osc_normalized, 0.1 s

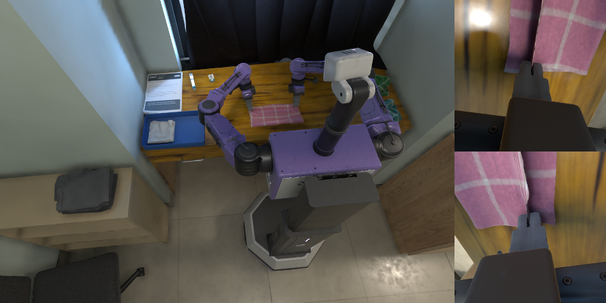R 528 -82 28, -36 -3 -93, 93 0 -36, 2. L 531 171 29, -36 -17 -92, -93 1 37, 2. Base. Camera -342 318 1179, 47 0 -88, -8 -100 -4

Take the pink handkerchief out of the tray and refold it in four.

[-0.002, 0.002, -0.003, -0.006, 0.003, 0.002, 1.00, 0.000, 0.000, 0.000, 0.000, 0.000, 0.000, 1.00, 0.000, 0.000, 0.000]
